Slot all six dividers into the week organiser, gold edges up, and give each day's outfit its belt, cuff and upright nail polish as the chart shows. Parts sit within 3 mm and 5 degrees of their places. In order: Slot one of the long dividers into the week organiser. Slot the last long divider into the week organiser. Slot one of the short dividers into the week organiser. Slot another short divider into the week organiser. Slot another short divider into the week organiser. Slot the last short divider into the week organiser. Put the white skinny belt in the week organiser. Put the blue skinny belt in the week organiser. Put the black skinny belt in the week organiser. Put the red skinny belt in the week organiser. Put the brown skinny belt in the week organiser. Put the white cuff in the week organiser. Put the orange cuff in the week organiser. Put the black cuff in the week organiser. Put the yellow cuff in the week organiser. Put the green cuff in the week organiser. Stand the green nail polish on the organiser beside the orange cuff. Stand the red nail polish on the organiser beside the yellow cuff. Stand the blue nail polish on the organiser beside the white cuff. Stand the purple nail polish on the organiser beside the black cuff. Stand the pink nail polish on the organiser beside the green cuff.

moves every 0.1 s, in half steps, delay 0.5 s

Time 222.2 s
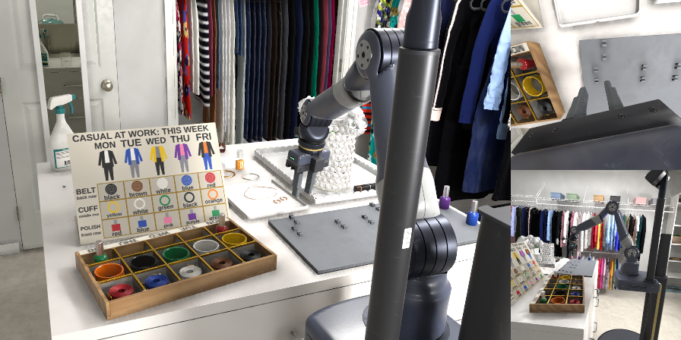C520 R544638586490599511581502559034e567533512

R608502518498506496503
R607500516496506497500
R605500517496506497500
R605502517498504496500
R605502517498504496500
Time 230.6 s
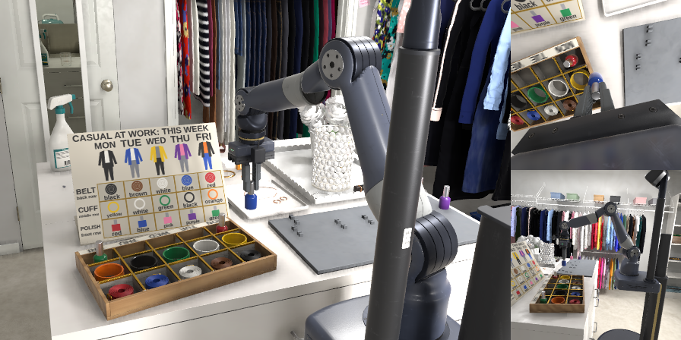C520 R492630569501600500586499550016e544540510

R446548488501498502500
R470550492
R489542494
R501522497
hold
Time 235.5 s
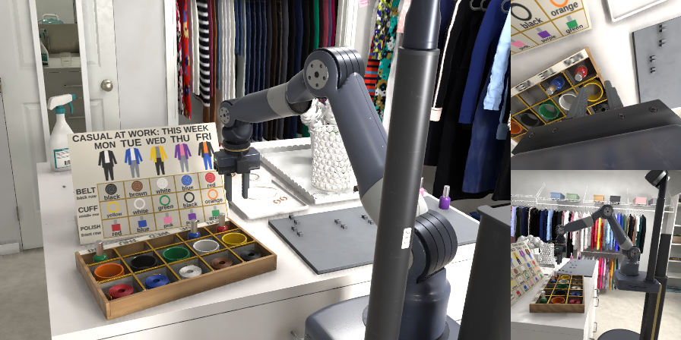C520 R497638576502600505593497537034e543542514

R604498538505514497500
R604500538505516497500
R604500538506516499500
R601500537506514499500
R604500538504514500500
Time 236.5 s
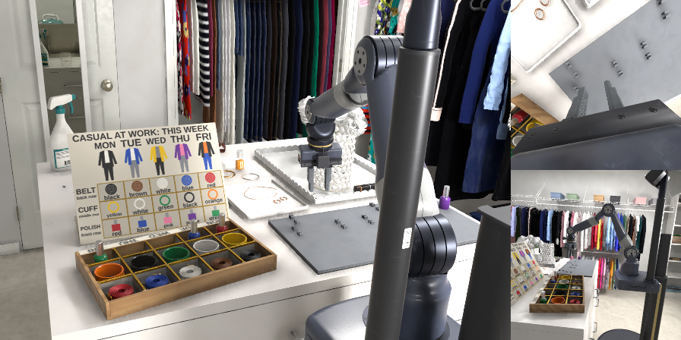C520 R553638598505599513599494509034e567538519

R604500538506516499500
R604500538506514499500
R601500537506514499500
R601500537507516501500
R601500537505514502500
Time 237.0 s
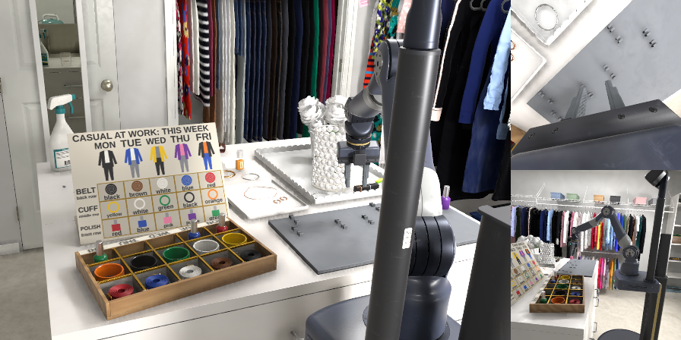C520 R584639610508598517600494493037e577541525

R604500538505514502500
R604500538506514499500
R601500537506516499500
R601500537507516501500
R601502537507514501500
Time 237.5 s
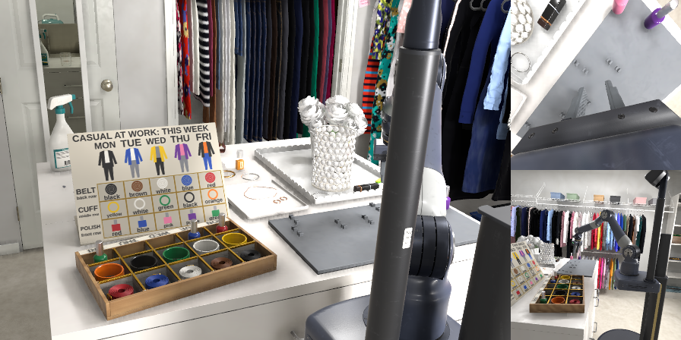C520 R609639619509597521598495480037e590547532

R598504536507514501500
R588506532507512501500
R566512522504510500500
R542516514504508500500
R519510507
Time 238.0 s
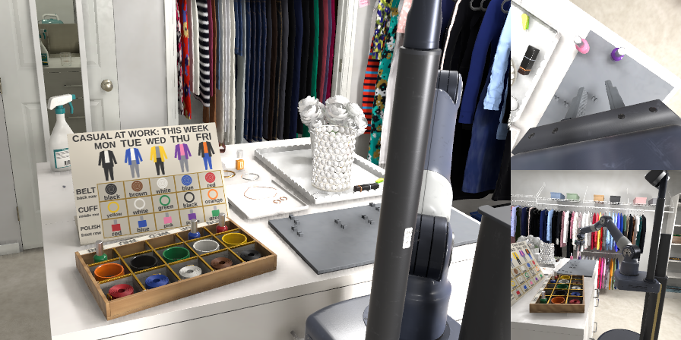C520 R637639630511596525594498467037e603560539

hold
hold
hold
hold
hold
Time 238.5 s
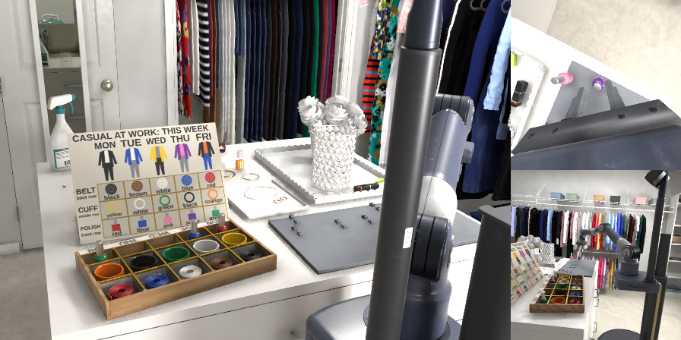C520 R653643636512595527591501459037e611572544

R495498498
hold
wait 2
R498512496
R498528496
R498538496
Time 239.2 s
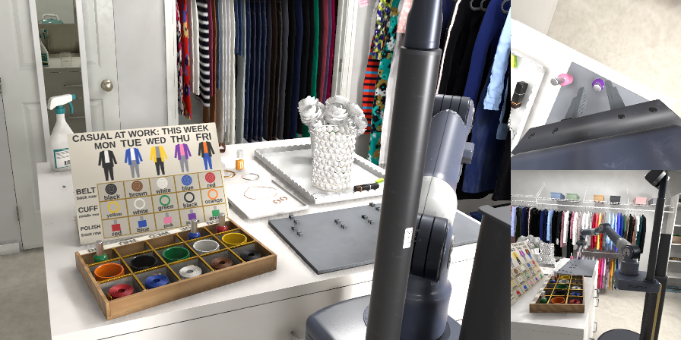C520 R652643636512595528591500459037e611572544

R499538498
R499532498
R499522498
R498512496
hold
hold
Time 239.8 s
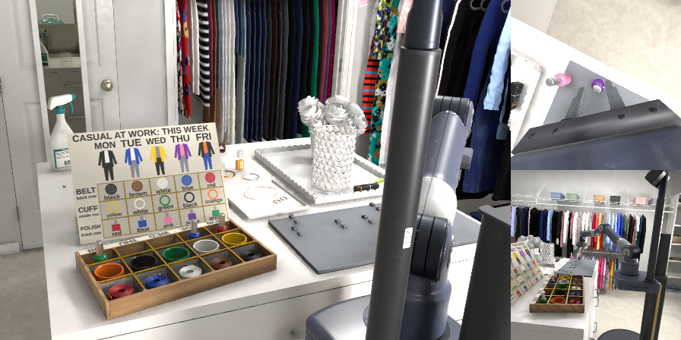C520 R652649636512595528591500459037e611574545

R499496498500500500463
hold
hold
hold
hold
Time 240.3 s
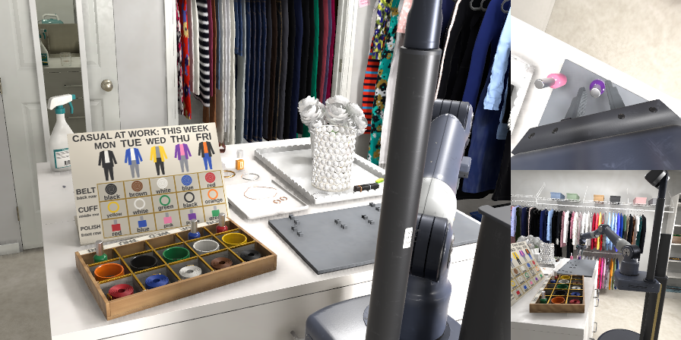C520 R652653636512595528591500459037e612575546

hold
hold
hold
R501478497
R499454498
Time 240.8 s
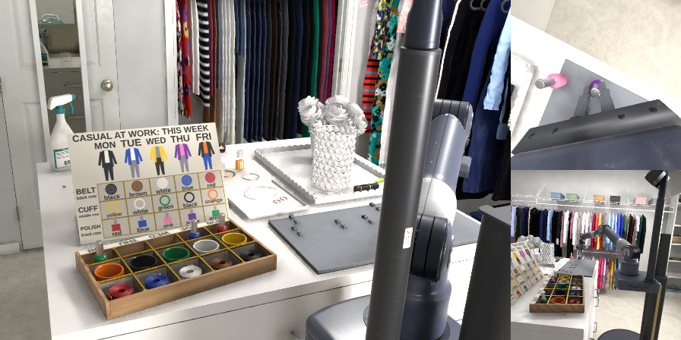C520 R652653636512595528591500459016e612575546

R496428495499496498500
R489416494497490499500
R472420487497488499500
R452434478498486501500
R430454469496484502500
R416472462496484500500
R402486460496482500500
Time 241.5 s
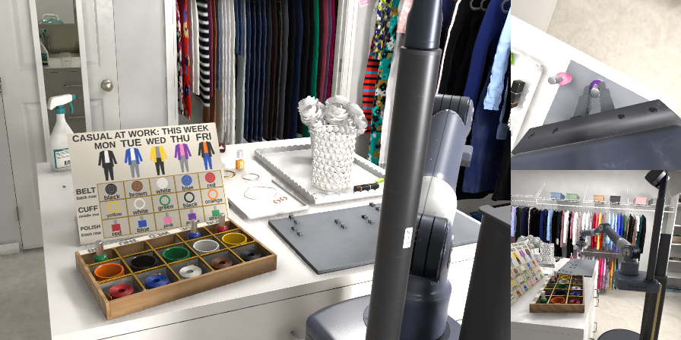C520 R651640635512596527593499462016e610570543

R397494455496480500500
R397498453496480502500
R399498454498482501500
R397498455498482501500
R397498455496482502500
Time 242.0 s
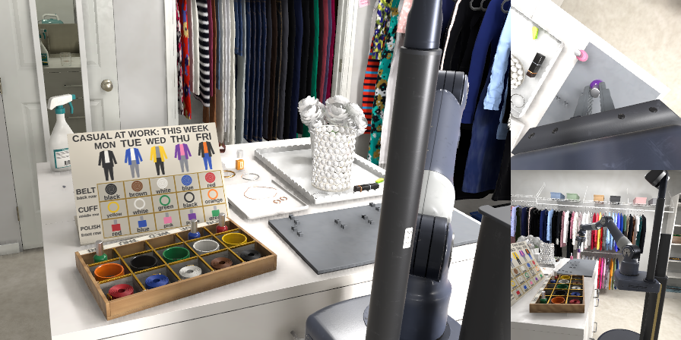C520 R632629627508596526597498477016e600554535

R397498455496480502500
R397498455496480500500
R398498457498482501500
R398498457498482501500
R400498456498480501500
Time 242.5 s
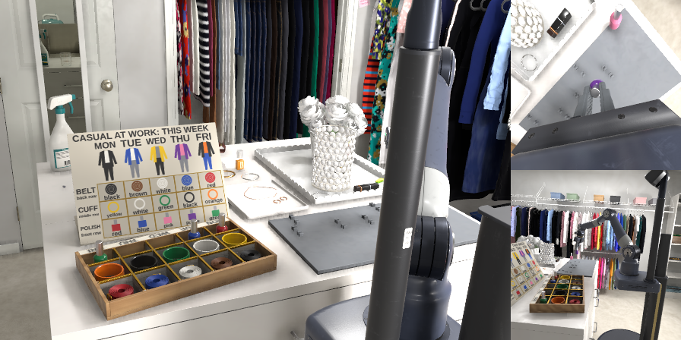C520 R601630614502597524600498496016e588541524

R399498454498480501500
R397498455499482503500
R398498457499482503500
R398498457498480501500
R400498456498480501500
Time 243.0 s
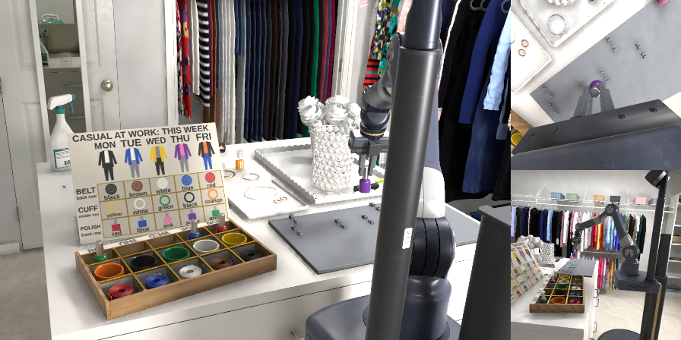C520 R573630603499597523599498514016e577535516

R399500454499480503500
R397500455499480503500
R398498457499482503500
R400498456499482503500
R400500456499480503500
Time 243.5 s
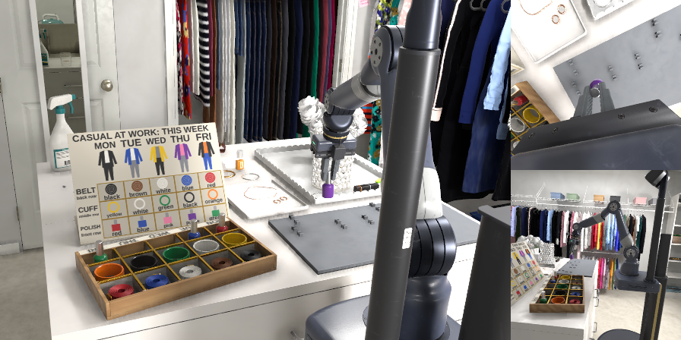C520 R548630592495598521595499530016e569532508

R398500457499480503500
R398500457501480502500
R400498456501482502500
R400498456502482504500
R400498456502480504500
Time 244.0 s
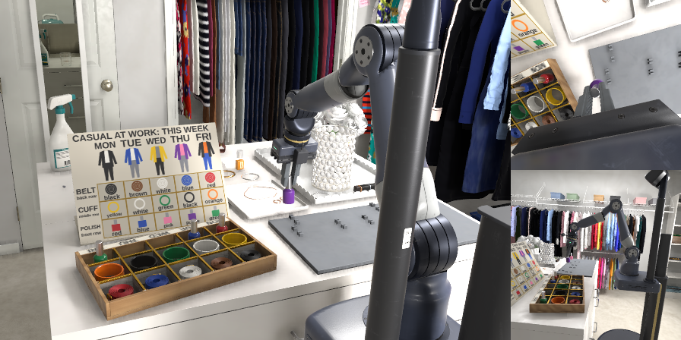C520 R517630579489598519587500548016e560531504

R398498457501480502500
R400498456501480502500
R400500456502482504500
R401498458502482504500
R400498456502480504500
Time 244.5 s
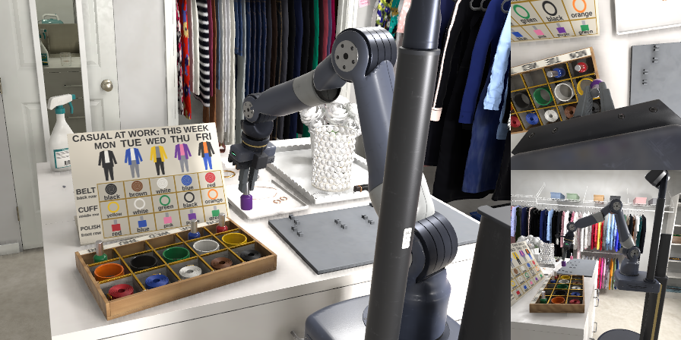C520 R492630568485597518579501562016e550534502

R400498456502480504500
R401500458502482504500
R403500457502482504500
R403506457502482504500
R411514460502482504500
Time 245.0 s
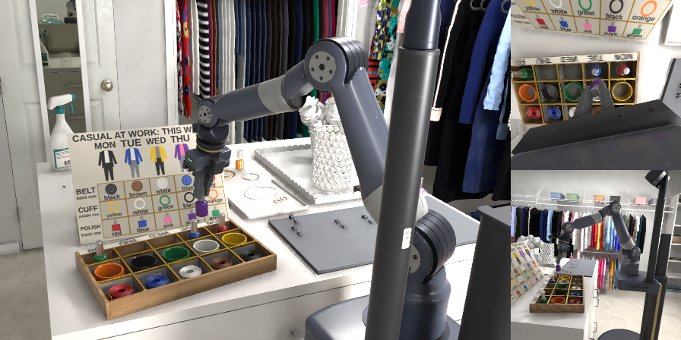C520 R464630557480597516566501575016e537539501

R427532468504484503500
R447546476504486503500
R471550485502488504500
R489542494501490502500
R499522498
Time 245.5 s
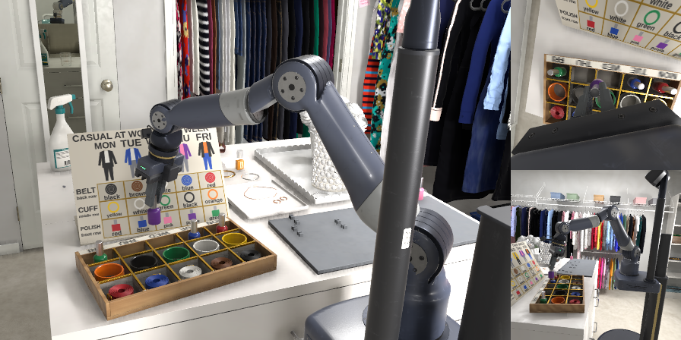C520 R437632545476596514552501585016e521549500

hold
hold
hold
hold
hold
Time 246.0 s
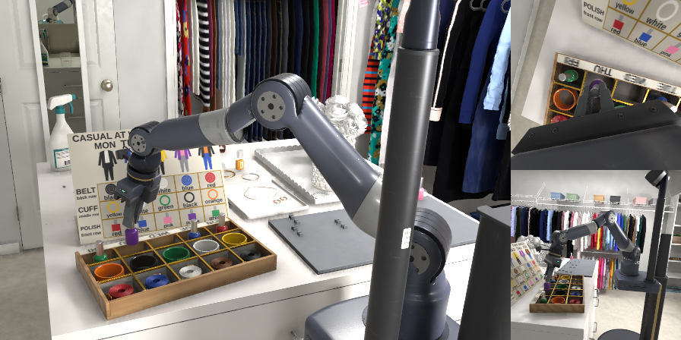C520 R428643542474596513544500590016e514556500

R504498500
R506498499
hold
R504496500
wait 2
R502508499501500502500
R502520499
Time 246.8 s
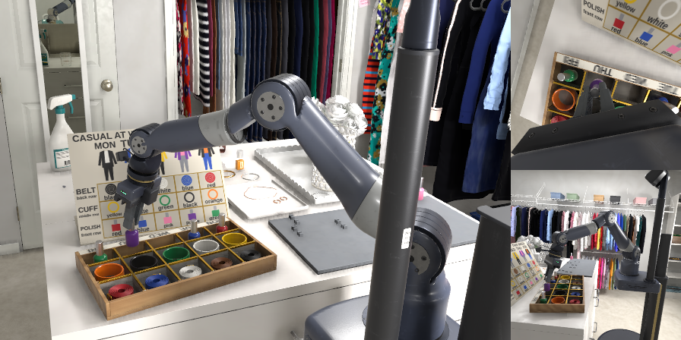C520 R429643542473596513544500590016e515556500

R504528500
R504530500
R504530498
R502530499
R502522499
R504514498
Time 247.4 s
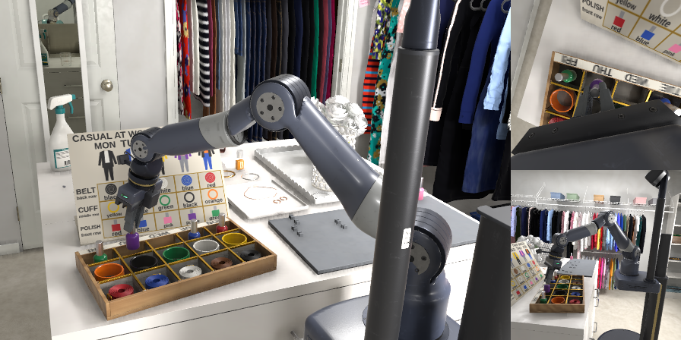C520 R429647542473595513544500590016e514557501

R504506498
hold
hold
R502500499500500500518
hold
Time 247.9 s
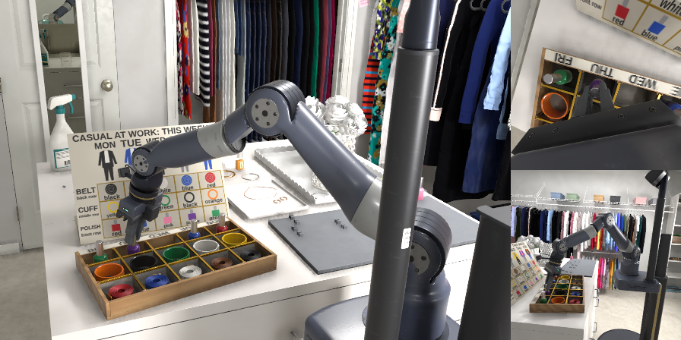C520 R429654542473595513544500590016e512559502

hold
hold
hold
hold
R502476499
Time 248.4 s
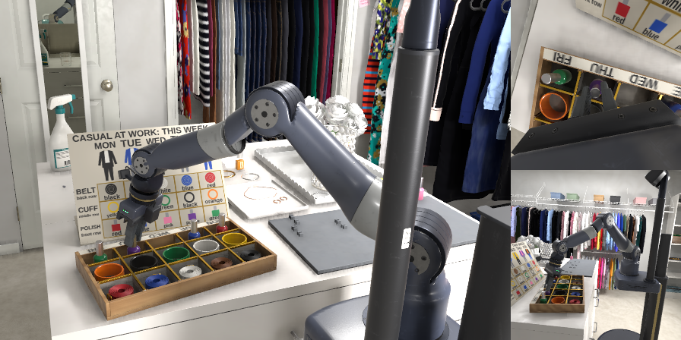C520 R429655542473595513544500590033e512560502

R502456499
R504436500
R508430503500502500500
R526438512500506500500
R549456525499512498500
R573476539499516498500
R590488546499518498500
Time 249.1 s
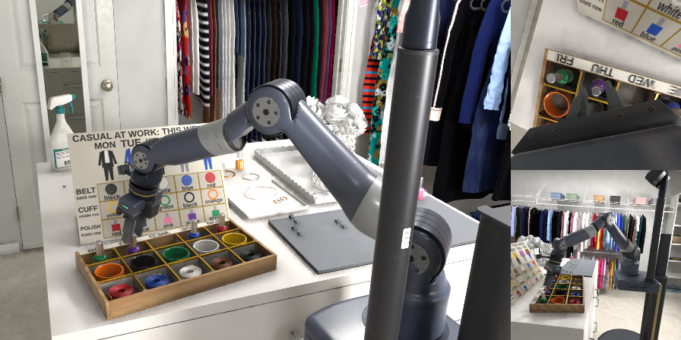C520 R429649542473595513544500590034e514557501

R599494551501518497500
R599498551501518497500
R599500551501520497500
R599500551499520498500
R599500551499520498500
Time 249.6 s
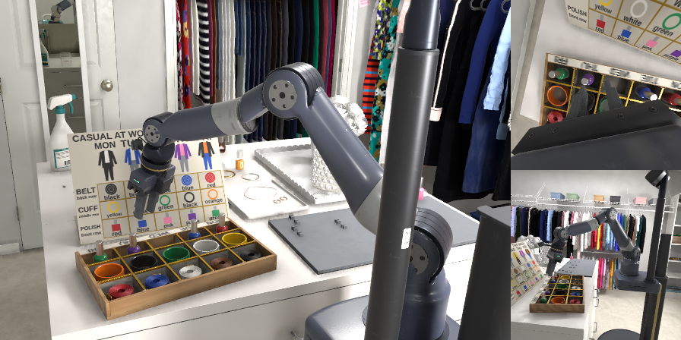C520 R441637549475596515552500585034e524547502

R600500553501520497500
R599498551501518497500
R598500549501518497500
R599500551501520497500
R598500549503520496500
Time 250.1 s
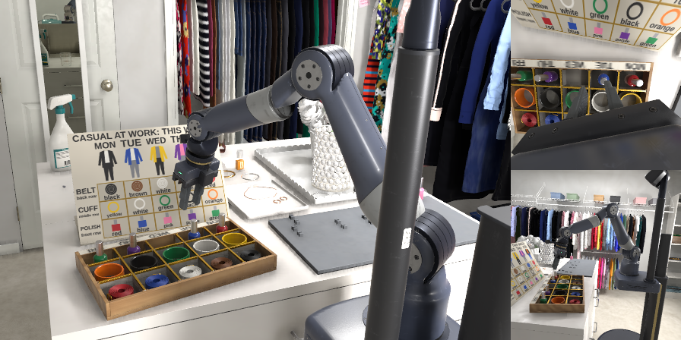C520 R467637563480596519567499575034e537540505

R599498551504518498500
R598500549502518499500
R599500551502520499500
R599500551504520498500
R597500552504518498500
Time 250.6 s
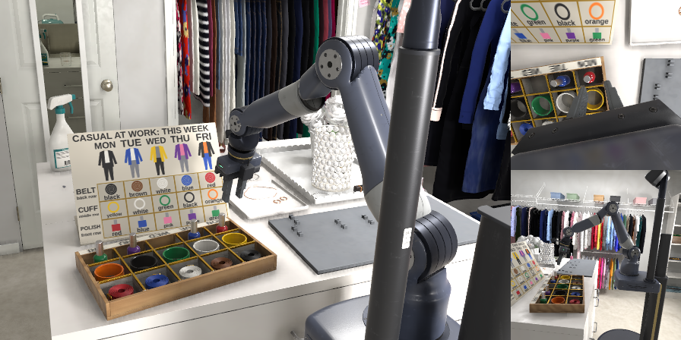C520 R494637577486596523579497561034e548537508

R599500551504518498503
R596500550504520498500
R598500549504520500500
R599500551503518501500
R596500550503518501500
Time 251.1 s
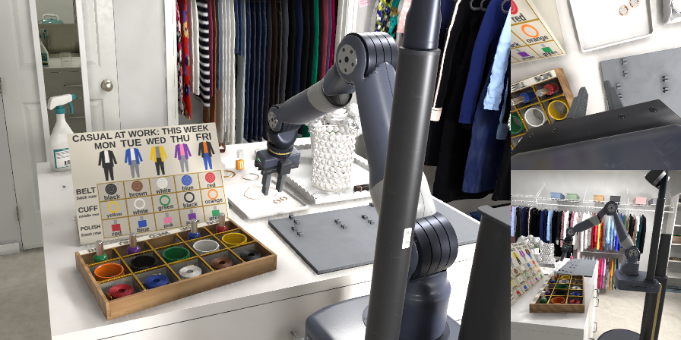C520 R520638591491596527589495546034e558536513

R596502550504520500500
R597500547504520500500
R598500549504518500500
R599500551506518499500
R596502550506518499500
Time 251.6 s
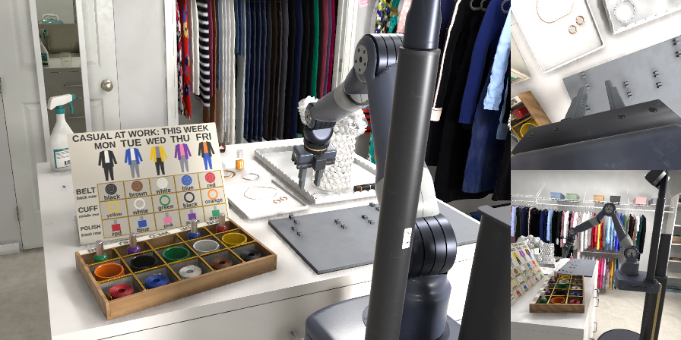C520 R547638605496595531595495530037e567538519

R596500550504520500500
R596500550504520500500
R598500549507518501500
R598500549507518501500
R598500549505518502500
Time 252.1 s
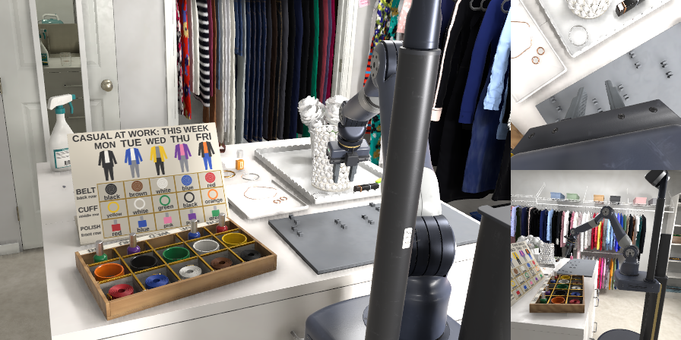C520 R573639619501594535599494512037e577543527

R596500550505518502500
R595500548507518501500
R596500550507518501500
R596500550507518501500
R591502548507518501500
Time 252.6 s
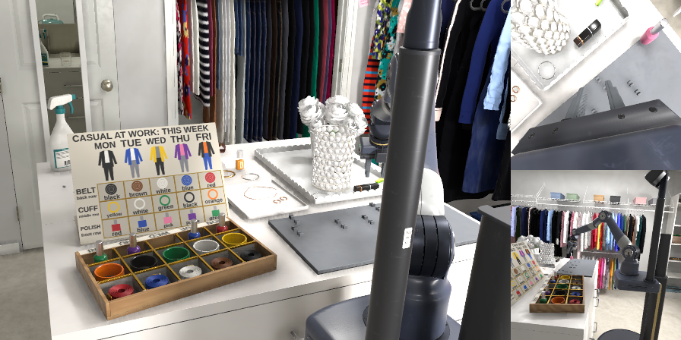C520 R599639633506592539600496495037e587551536

R583506541507516501500
R563512530507512501500
R538514520504508500500
R517508508
R504502500502502499500
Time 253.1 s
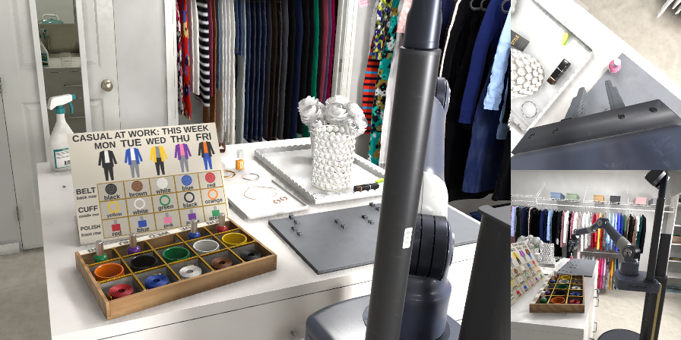C520 R625639648511590542597498478037e599567545

hold
hold
hold
hold
R498498496
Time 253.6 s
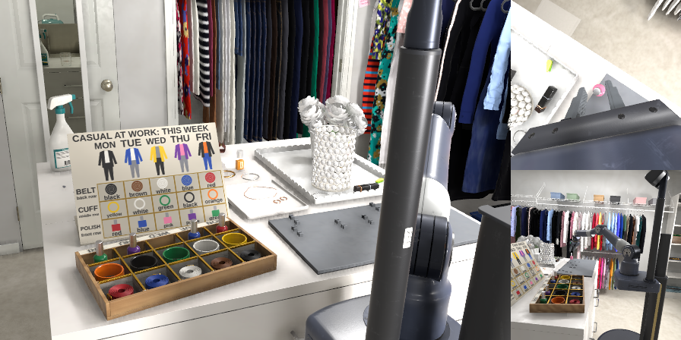C520 R638643654514589544595500470037e604576549

R496498495
hold
hold
hold
R499512498
R499528498
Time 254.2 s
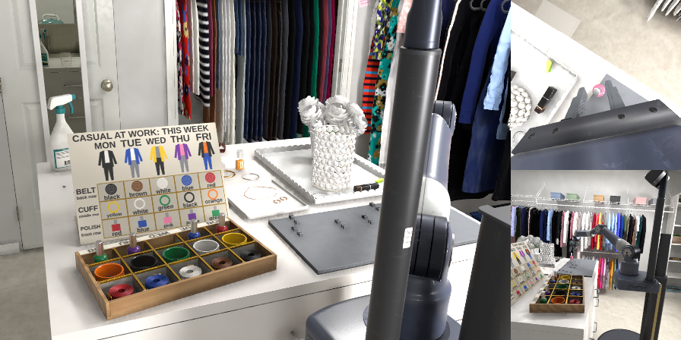C520 R637643654514589544595500469037e603575549

R499538498
R498538496
R498532496
R499522498
R499510498
hold
